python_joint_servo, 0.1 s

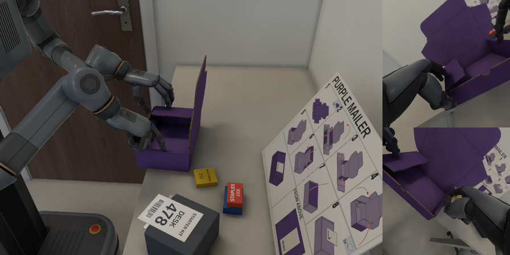R joints 10 26 -46 127 0 -92 51, 445 -64 859, -7 0 -100, 100 7 -7, 0, tips 35 78 95, 30 111 121, 6 40 65, -13 37 59. L joints -15 41 -36 131 -22 -52 61, 456 161 851, 35 -8 -93, -94 1 -35, 60, tips 17 -9 124, 27 -85 126, 6 -85 125, -16 -85 121. Torso joints 649. Base. Camera 647 -687 1394, -8 80 -59, 100 8 -2
right.servo_j([0.168, 0.452, -0.803, 2.220, -0.001, -1.603, 0.884])
right.gripper.move(0.000)
right.move_thumb(0.035, 0.078, 0.095)
right.move_index(0.030, 0.111, 0.121)
right.move_middle(0.006, 0.040, 0.065)
right.move_ring(-0.013, 0.037, 0.059)
left.servo_j([-0.259, 0.723, -0.632, 2.283, -0.392, -0.901, 1.072])
left.gripper.move(0.060)
left.move_thumb(0.017, -0.009, 0.124)
left.move_index(0.027, -0.085, 0.126)
left.move_middle(0.006, -0.085, 0.125)
left.move_ring(-0.016, -0.085, 0.121)
torso.move(0.649)
base.move(0.000, 0.000, 0.000)

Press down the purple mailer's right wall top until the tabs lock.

right.servo_j([0.187, 0.436, -0.797, 2.181, 0.039, -1.631, 0.874])
right.move_thumb(0.035, 0.078, 0.094)
right.move_index(0.030, 0.110, 0.121)
left.servo_j([-0.211, 0.925, -0.555, 2.383, -0.041, -0.937, 0.921])
left.gripper.move(0.059)
left.move_index(0.027, -0.082, 0.125)
